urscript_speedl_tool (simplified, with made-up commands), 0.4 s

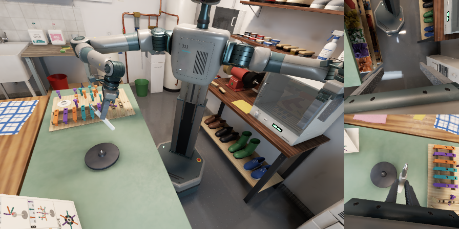R -311 528 640, -32 94 -14, -40 0 92, 21. L 576 330 462, 0 100 0, 92 0 40, 128. Base. Camera 1595, 6 60 79, 100 -10 0

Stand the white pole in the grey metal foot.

right: speedl(in_tool([0.066, -0.177, 0.032, 0.51, 0.69, -0.79]), a=5)
right: rq_move(229)
left: speedl(in_tool([0.000, 0.000, 0.000, 0.00, 0.00, 0.00]), a=5)
left: rq_move(0)
set_base([0.000, 0.000, 0.000])
